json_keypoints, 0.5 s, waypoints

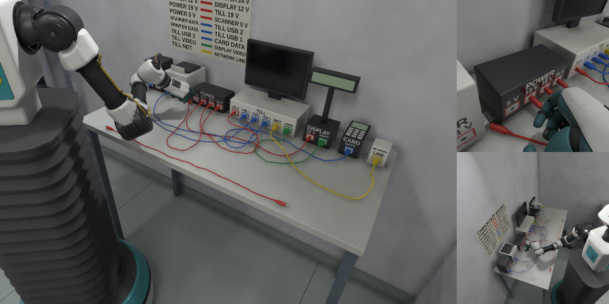R 421 -483 54, 46 -9 -89, -17 -98 1, 13, tips 17 27 107, 17 67 108, 6 43 74, -10 41 66, -22 39 60. Base. Camera -871 -497 695, 80 -12 -59, -13 -99 3
{"arm": {"points": [366.6, -472.2, 160.2, 424.3, -466.5, 53.8, 418.5, -499.1, 54.1], "thumb": [17.2, 27.2, 106.6], "index": [17.2, 67.0, 107.9], "middle": [6.3, 43.4, 74.2], "ring": [-9.8, 40.5, 66.2], "little": [-21.5, 39.2, 59.6]}, "base": [0.0, 0.0, 0.000]}

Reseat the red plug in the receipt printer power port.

{"arm": {"points": [389.0, -490.9, 140.0, 446.5, -488.0, 33.9, 442.0, -513.8, 34.0], "thumb": [18.1, 33.2, 104.6], "index": [18.2, 62.0, 105.9], "middle": [6.3, 43.4, 72.2], "ring": [-9.8, 40.5, 64.2], "little": [-21.2, 39.2, 59.4]}, "base": [0.0, -0.2, 0.000]}
